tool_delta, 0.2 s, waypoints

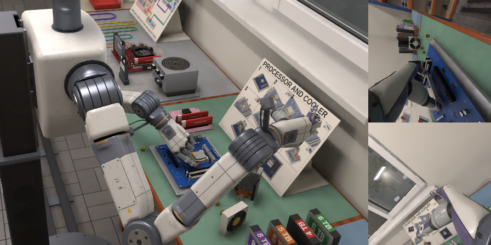R 309 598 973, 8 10 99, 100 1 -8, 96, tips 15 -12 123, 21 106 124, 4 106 125, -13 107 122, -28 104 102. L 97 968 1235, 62 74 26, -38 -1 92, 60, tips 15 4 125, 15 -96 127, 6 -45 63, -11 -42 56, -22 -42 51. Camera 1008, 5 56 83, 100 -8 0

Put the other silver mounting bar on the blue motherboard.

R500500500 L503501504500502500485t501493501i501507501m500501500r500500500l501500500
